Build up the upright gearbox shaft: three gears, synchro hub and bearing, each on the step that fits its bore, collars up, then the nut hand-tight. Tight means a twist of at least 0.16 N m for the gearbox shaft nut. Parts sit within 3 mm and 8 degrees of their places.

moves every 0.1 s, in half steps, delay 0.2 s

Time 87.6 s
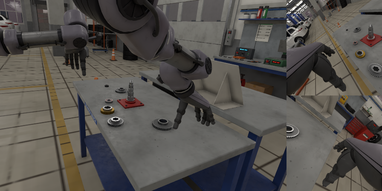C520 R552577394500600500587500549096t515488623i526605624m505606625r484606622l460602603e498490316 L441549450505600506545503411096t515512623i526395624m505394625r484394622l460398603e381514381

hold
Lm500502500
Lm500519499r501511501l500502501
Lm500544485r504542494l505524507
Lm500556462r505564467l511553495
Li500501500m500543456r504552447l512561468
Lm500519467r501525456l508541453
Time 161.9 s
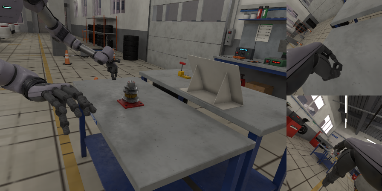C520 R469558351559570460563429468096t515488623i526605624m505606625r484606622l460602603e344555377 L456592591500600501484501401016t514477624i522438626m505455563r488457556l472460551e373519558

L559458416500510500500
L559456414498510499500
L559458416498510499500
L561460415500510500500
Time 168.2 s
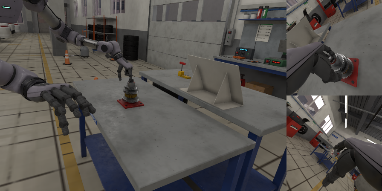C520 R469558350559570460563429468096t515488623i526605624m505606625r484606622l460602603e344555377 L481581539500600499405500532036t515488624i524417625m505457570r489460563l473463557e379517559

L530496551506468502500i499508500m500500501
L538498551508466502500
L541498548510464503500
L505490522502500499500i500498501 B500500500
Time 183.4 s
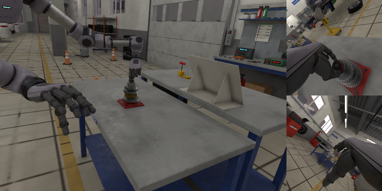C520 R469558350559570460563429468096t515488623i526605624m505606625r484606622l460602603e343555377 L493581538500600501499499600017t515477625i522435625m505455563r488457556l472460551e424520532

L499500504499408498500t500506500i501492500m500501503r500501503l500501502
L499500504499404498500t500510500i501488500m500501507r500501505l500501504
L497502503499402498500m500502507r500501505l500501504
L498500501499402498500t500503500i500495500m500500506r500501506l500501505
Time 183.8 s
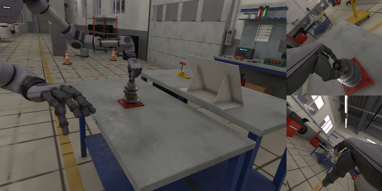C520 R469558350559570460563429468096t515488623i526605624m505606625r484606622l460602603e343555377 L493581538499600501442498582024t515481625i523429626m505456564r488458557l472460552e406524544

L499500502499402496500m500500505r500501505l500501504
L499500502501402496500i500501500r500501504l500501504
L498500501501404498500r500501503
L498500501501402498500
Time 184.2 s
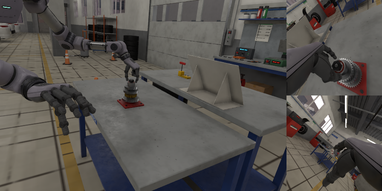C520 R469558350559570460563429468096t515488623i526605624m505606625r484606622l460602603e343555377 L493581539499600500403499526032t515486625i523421626m505457573r489459564l473462557e390527548

L498500501502402499500
L498500501502402499500
L496500501502400501500
L496500501502402501500
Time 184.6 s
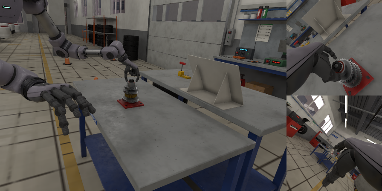C520 R469558350559570460563429468096t515488623i526605624m505606625r484606622l460602603e343555377 L492581539500600499406500466032t515486625i523422626m505457574r489460566l473462559e387538536

L496500499502402501500
L497500497501402502500
L497498497503410503500
L499498498503442503500
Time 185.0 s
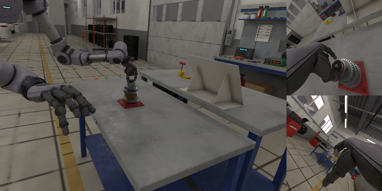C520 R469558350559570460563429468096t515488623i526605624m505606625r484606622l460602603e343555377 L491581539501600499458500409032t515486625i523422626m505457574r489460566l473462559e397545518

hold
L498500501501494502500
hold
hold
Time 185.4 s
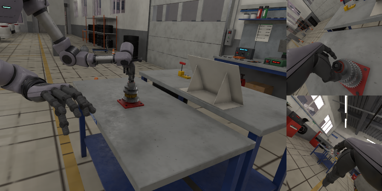C520 R469558350559570460563429468096t515488623i526605624m505606625r484606622l460602603e343555377 L491580539500600500491500400032t515486625i523422626m505457574r489460566l473462559e407544509

L500502500500502500500t500498500i500502500
L500502500500504500500t500495500i499505500
hold
L500498500500504500500t500495500i499505500
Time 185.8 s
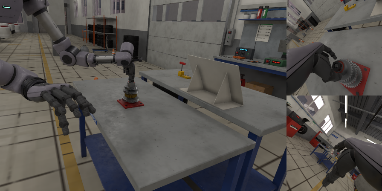C520 R469558350559570460563429468096t515488623i526605624m505606625r484606622l460602603e343555377 L491580539500600500491500400030t515485625i523423626m505457574r489460566l473462559e407544509

Lt500495500i499505500
L499500502500502500500i499505500
L500500500500504500500t500495500i499505500
L500500500500512500500t500495500i499505500
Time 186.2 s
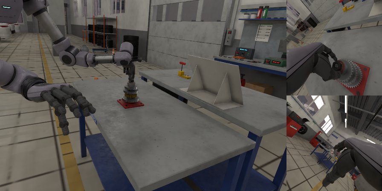C520 R469558350559570460563429468096t515488623i526605624m505606625r484606622l460602603e343555377 L491580539500600500489500401021t515479625i523430626m505457574r489460566l473462559e407544509

L499500502500534500500t500495500i499505500
L501502504500560500500t500499500i499505500
L501502502500582500500t500494499i499505499
L503500503500592500500t501486496i499511496m500500498r500500498l500500498
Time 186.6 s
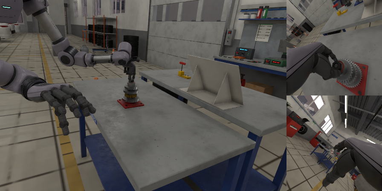C520 R469558350559570460563429468096t515488623i526605624m505606625r484606622l460602603e343555377 L491580539500600500472500404016t515476625i522434626m505457574r489460566l473462559e404545511

L504500501500598500500t502477493i499517493m500500497r500500497
L504500501500602500500t502477493i499518493m500500497l500500497
L504500501498602499500m500500497r500500497
L504498501498602499500t503479494m500500497r500500497l500500498
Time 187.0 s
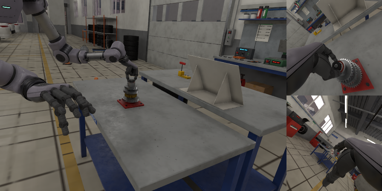C520 R469558350559570460563429468096t515488623i526605624m505606625r484606622l460602603e343555377 L492581539499600501419500442014t514475624i522436625m505457572r489460564l473462557e392544525

L504498501498602499500m500500497l500500498
L504498499498600499500m500500497r500500497l500500498
L504498499498598499500
L504498499498600499500m500500497r500499497l500499498
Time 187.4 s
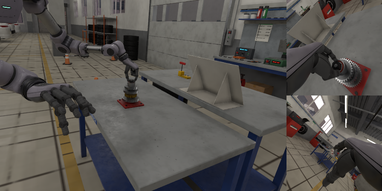C520 R469558350559570460563429468096t515488623i526605624m505606625r484606622l460602603e343555377 L492581539499600501400499502014t514475624i522436625m505457568r489460561l473462555e387532544

L504498499498600499500
L503498497498602499500
L503498497500600500500m500499498r500499498l500499498
L503498497499602502500
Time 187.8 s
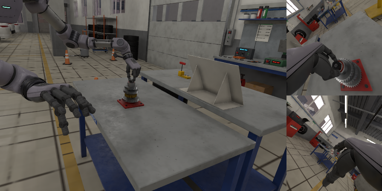C520 R469558350559570460563429468096t515488623i526605624m505606625r484606622l460602603e343555377 L493581538500600501432499573014t515475624i522436625m505457565r488459558l473461553e396525549

L503500497499602502500
L501498496499594502500m500499499r500498499l500499499
L500498494499564502500
hold
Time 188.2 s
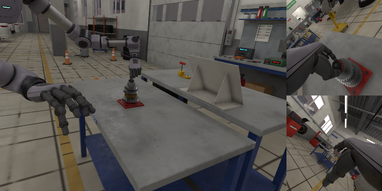C520 R469558350559570460563429468096t515488623i526605624m505606625r484606622l460602603e343555377 L492581538501600500496500600014t515474624i522435625m505456563r488458556l472460551e418522537

hold
hold
L503498497500498500500t502484496i499514495
L503498497500494500500t501495499i500505499
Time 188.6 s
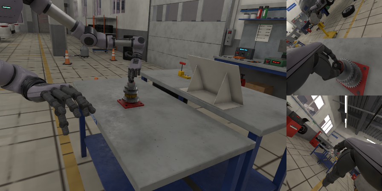C520 R469558350559570460563429468096t515488623i526605624m505606625r484606622l460602603e343555377 L492581538500600500515500599014t514474624i522436625m505455563r488457555l472460550e428518529

L503498497500484500500t500501500i500499500
L504498499500470500500
L502500501500450500500i500499500
L501500504500432500500t500500499i500499500
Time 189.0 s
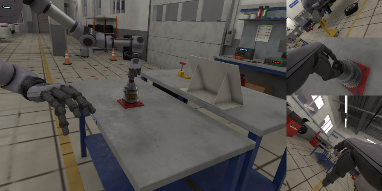C520 R469558350559570460563429468096t515488623i526605624m505606625r484606622l460602603e343555377 L493581537500600501507499600017t514477625i522435625m505455563r488457555l472460550e426519531

L499500504501418498500t500502500i500497500
L499500504499406498500t501506500i501492500m500501503r500501503l500501503
L499502504499402498500t501510500i501488500m500501506r500501505l501502505
L499502504499404498500t501509500i501491500r500501505l501502506
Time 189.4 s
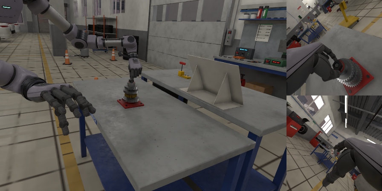C520 R469558350559570460563429468096t515488623i526605624m505606625r484606622l460602603e343555377 L493580538500600502457498590020t514478624i522432626m505455563r488457555l472460550e411524541

L499500502499404498500t500504500m500500506r500501505l500502505
L498498501499404498500m500500506r500501505l500501504
L498500501499404496500t500498500r500501504
L498500501501404496500r500501503l500500502
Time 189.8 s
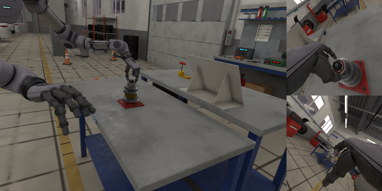C520 R469558350559570460563429468096t515488623i526605624m505606625r484606622l460602603e343555377 L493581539499600501409499541033t515487624i523422626m505456570r488458562l473462557e393526549

L498500501502404499500r500501502
L498500501502404499500
L498500501502400499500
L496502501502402501500
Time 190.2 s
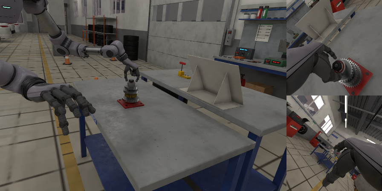C520 R469558350559570460563429468096t515488623i526605624m505606625r484606622l460602603e343555377 L492580539500600500403500474031t515485624i523422626m505456574r489460566l473463559e386535541

L496500499502402501500
L498500499502404501500
L496500499501402502500
L497500497501408502500
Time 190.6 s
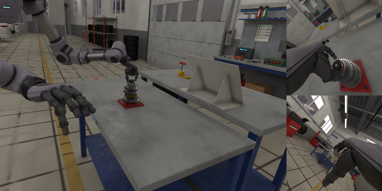C520 R469558350559570460563429468096t515488623i526605624m505606625r484606622l460602603e343555377 L491580539501600499442500418031t515485624i523422626m505456574r489460566l473463560e393544522

L499498496503440503500
hold
L498502501501494502500
hold
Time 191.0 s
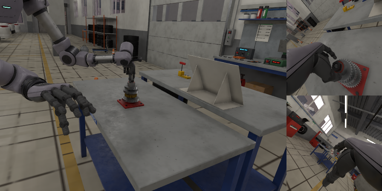C520 R469558350559570460563429468096t515488623i526605624m505606625r484606622l460602603e343555377 L491580539501600500491500400031t515485624i523422626m505456574r489460566l473463560e406544510

L500500500
Lt500499500i500502500
L500500500500502500500t500495500i499505500
hold
L500500500500502500500i499505500
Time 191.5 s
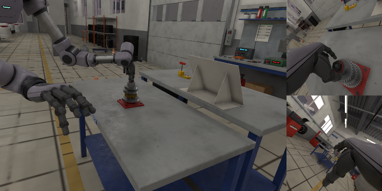C520 R469558350559570460563429468096t515488623i526605624m505606625r484606622l460602603e343555377 L491580539500600500492500400031t515485624i523422626m505456574r489460566l473463560e407544509

L500500500500502500500t500496500i499505500
hold
L500500500500502500500t500496500i499505500
L500500500500504500500t500496500i499505500
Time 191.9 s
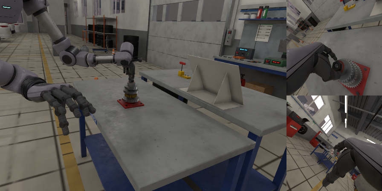C520 R469558350559570460563429468096t515488623i526605624m505606625r484606622l460602603e343555377 L491580539500600500491500400023t515480624i523428626m505456574r489460566l473463560e407544509

L500500500500512500500t500496500i499505500
L501500502500534500500t500499500i499505500
L501500504500560500500t500497499i500503499
L501500502500582500500t501489498i499510497m500500499r500500498l500500498
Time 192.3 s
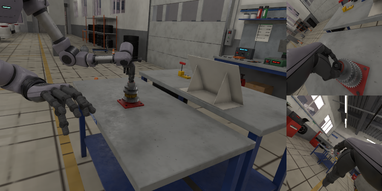C520 R469558350559570460563429468096t515488623i526605624m505606625r484606622l460602603e343555377 L491580539500600500486500401017t515476624i522434626m505456574r489460566l473463560e406544510

L501500502500594500500t501481495i499516494m500500497r500500497
L503500503500598500500t501479494i498518493l500500497
L504500501500602500500t502479494i499519493m500500497r500500497
L504498501498600499500m500500497r500500497l500500498
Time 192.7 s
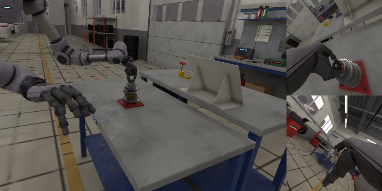C520 R469558350559570460563429468096t515488623i526605624m505606625r484606622l460602603e343555377 L491581539500600501438500422015t515476624i522436625m505456573r489460564l473462558e395545521

L504498501498602499500m500500497l500500498
L504498501498600499500m500500497r500500497l500500498
L504500501498600499500
L504500499498598499500m500500497r500499497l500499498
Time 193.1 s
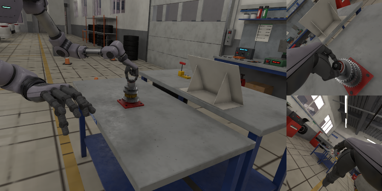C520 R469558350559570460563429468096t515488623i526605624m505606625r484606622l460602603e343555377 L492581539499600501401499483014t514475624i522436625m505456569r489460561l473463556e387536540

L504498499498600499500
L502498499498600499500
L502498499498604499500m500499497r500499498l500499498
L503498497498602499500
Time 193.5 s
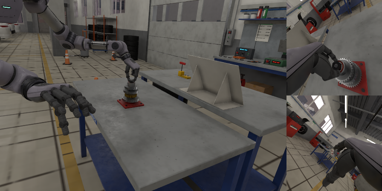C520 R469558350559570460563429468096t515488623i526605624m505606625r484606622l460602603e343555377 L492581538499600501414499551014t514475624i522436625m505456565r488459558l473462553e392526549

L503500497499600502500
L503500497499602502500
L501498496499594502500r500499500l500499499
L499498496499562502500
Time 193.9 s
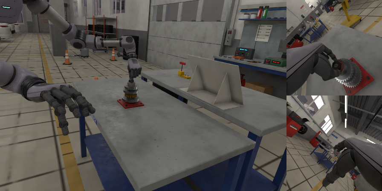C520 R469558350559570460563429468096t515488623i526605624m505606625r484606622l460602603e343555377 L492581538501600501462500592015t515475624i522436625m505455563r488458556l472461552e412523540

L501498496501526502500
L501498496502506501500
hold
hold
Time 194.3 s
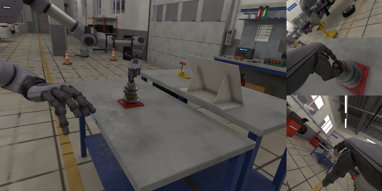C520 R469558350559570460563429468096t515488623i526605624m505606625r484606622l460602603e343555377 L492581538500600500515500599015t515475624i522436625m505455562r488457556l472460551e428518529

L503498497500498500500t502485496i499514495
L503498497500492500500t501495499i500505499
L502498499500482500500t500501500i500499500
L504498499500472500500
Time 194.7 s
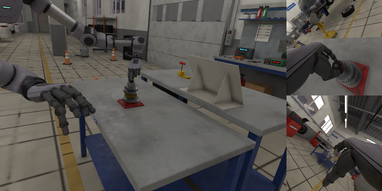C520 R469558350559570460563429468096t515488623i526605624m505606625r484606622l460602603e343555377 L492581538500600501515499599015t514475624i522436625m505455562r488457556l472460551e428518529

L504500501500452500500i500499500
L501502504500432500500t500500499i500499500
L498502506498416499500t500502500i500497500
L499500504499408498500t501507500i501492500m500501503r500501503l500501502
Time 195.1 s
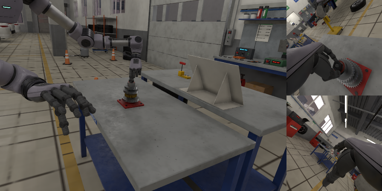C520 R469558350559570460563429468096t515488623i526605624m505606625r484606622l460602603e343555377 L493580538500600501493499600018t514477624i522434625m505455562r488457556l472460551e421521534

L499500504499404498500t501511501i501487500m500502507r500501505l500501504
L498500501499402498500t501508500m500501508r500501505l500501505
L498500501499402498500t500503500i500495500m500501507r500501505l500501505
L499500502499402496500t500499500m500500505r500501505l500501504
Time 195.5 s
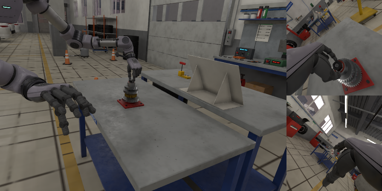C520 R469558350559570460563429468096t515488623i526605624m505606625r484606622l460602603e343555377 L493581539499600502436498577027t515483624i523426626m505456565r488458558l472461552e400524547

L499500502501402496500i500502500r500501504l500501504
L498500501501402498500i500501500r500501503
L497500503501402498500m500500501
L497500503502402499500
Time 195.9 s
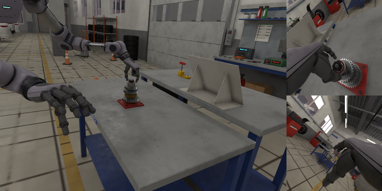C520 R469558350559570460563429468096t515488623i526605624m505606625r484606622l460602603e343555377 L493580539499600500402499517032t515486624i523421626m505457573r489459565l473462558e388529547

L498500501502402499500
L496502499502400501500
L496502499502404501500
L496500499502404501500
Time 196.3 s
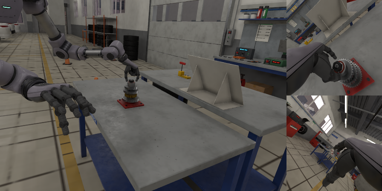C520 R469558350559570460563429468096t515488623i526605624m505606625r484606622l460602603e343555377 L492580540500600499410500457031t515485624i523422626m505457574r489460566l473462559e389541532

L496500499501402502500
L497500497503406503500
L499498498503440503500
hold
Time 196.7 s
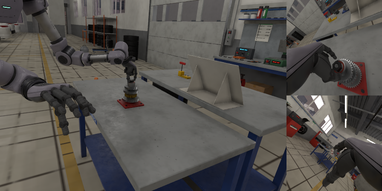C520 R469558350559570460563429468096t515488623i526605624m505606625r484606622l460602603e343555377 L491581539501600499466499406031t515485624i523422626m505457574r489460566l473462560e400545514

L496502501501496502500
hold
Lt500499500i500502500
Lt500495500i499505500
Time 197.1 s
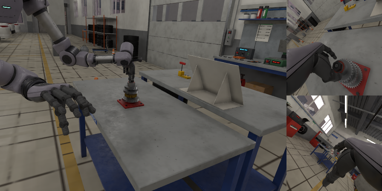C520 R469558350559570460563429468096t515488623i526605624m505606625r484606622l460602603e343555377 L491580539500600500491500400031t515485624i523422626m505457574r489460566l473462560e407544509

L499500502
L499500502500502500500i500505500
Lt500496500i500505500
L500500500500502500500t500496500i500505500
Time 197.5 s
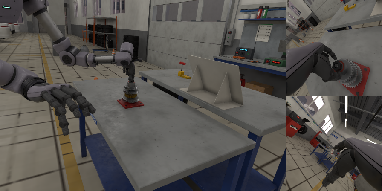C520 R469558350559570460563429468096t515488623i526605624m505606625r484606622l460602603e343555377 L491580539500600500491500400026t515482624i523426626m505457574r489460566l473462560e407544509

Lt500496500i500505500
L502500501500504500500t500496500i500505500
L500500500500512500500t500495500i500505500
L501500502500536500500t500500499i499505500
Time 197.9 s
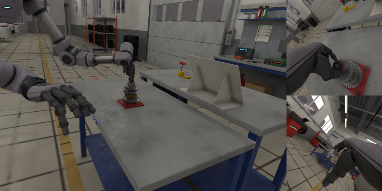C520 R469558350559570460563429468096t515488623i526605624m505606625r484606622l460602603e343555377 L491580539500600500490500400019t515478624i522431626m505457574r489460566l473462560e407544509

L501500502500560500500t500499500i500501500
L501500502500580500500t500491498i499508497m500500499r500500499l500500499
L501500502500594500500t501482496i499514495m500500497r500500497l500500497
L504500501500600500500t502477494i499519493
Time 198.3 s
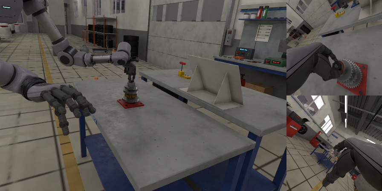C520 R469558350559570460563429468096t515488623i526605624m505606625r484606622l460602603e343555377 L491580539500600500473500404017t515478624i522435626m505457574r489460566l473462560e401545513

L504498501500602500500m500500497r500500497
L504498501498602499500m500500497r500500497l500500498
L504498501498602499500m500500497l500500498
L504498501498600499500m500500497r500500497l500500498
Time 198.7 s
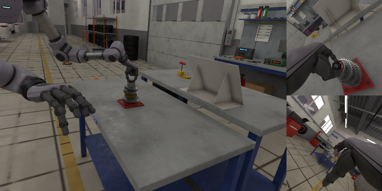C520 R469558350559570460563429468096t515488623i526605624m505606625r484606622l460602603e343555377 L492581539499600501414500449014t514476624i522436625m505457571r489460563l473462557e389542530

L504500499498602499500m500500497r500499497l500500498
L504498499498600499500
L504498499498600499500m500500497r500499497l500499498
L502498499498602499500
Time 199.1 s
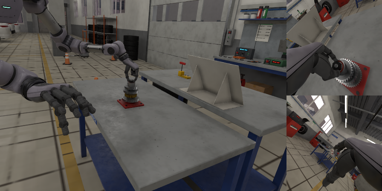C520 R469558350559570460563429468096t515488623i526605624m505606625r484606622l460602603e343555377 L492581539499600501402499519014t514475624i522436625m505457567r489460559l473462554e388530546

L502498499498600499500
L503500497499600502500m500499498r500499499l500499498
L503500497499604502500
L501500496499602502500
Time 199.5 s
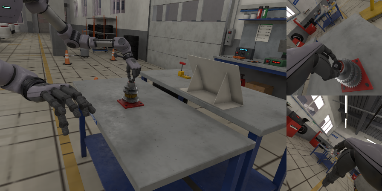C520 R469558350559570460563429468096t515488623i526605624m505606625r484606622l460602603e343555377 L493581538500600501438499578014t514475624i522436625m505457564r488459557l473461553e400524547

L499498496499594502500
L499498496499564502500
L501498496
hold
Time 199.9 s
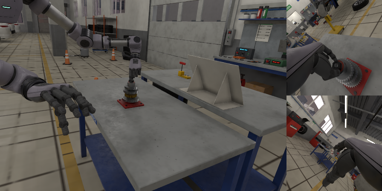C520 R469558350559570460563429468096t515488623i526605624m505606625r484606622l460602603e343555377 L492581538501600500504500600014t515474624i522435625m505456563r488458556l472460551e424520532

hold
L503498497500498500500t503485496i499515495m500499500r500499500l500499500
L503498497500494500500t501495499i500505499m500499500r500499500l500499500
L502498499500484500500t500501500i500499500m500501500r500501500l500501500
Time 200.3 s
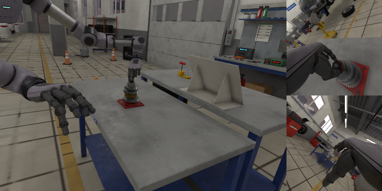C520 R469558350559570460563429468096t515488623i526605624m505606625r484606622l460602603e343555377 L492581538500600500515500599014t514475624i522435625m505456563r488458556l472460551e428518529

L502498499500470500500m500501500r500501500l500501500
L501500502500450500500i500499500
L501502504500432500500t500500499i500499500
L499500504501418498500t500502500i500496500
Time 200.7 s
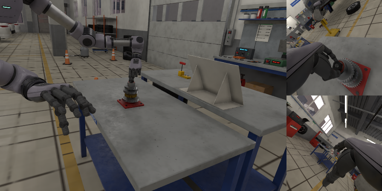C520 R469558350559570460563429468096t515488623i526605624m505606625r484606622l460602603e343555377 L493581537500600501503499600017t514477624i522435625m505456563r488458556l472461551e424520532

L499500502499408498500t501506500i501492500m500500503r500501503l500501502
L499500504499400498500t501509500i501487499m500500506r500501505l500501504
L499502504499398498500t501508500i501491500r500502506l500501506
L498500501499400498500t500504500m500500506r500501506l500500506
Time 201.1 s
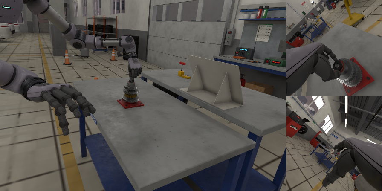C520 R469558350559570460563429468096t515488623i526605624m505606625r484606622l460602603e343555377 L493581538499600502450498586021t514479624i523430625m505456563r488458556l472461551e405524544

L498500501499402498500m500500506r500501505l500501504
L499500502499400496500t500499500i500501500l500500503
L499500502501398496500m500500503r500500502
L497500503502400499500l500500501
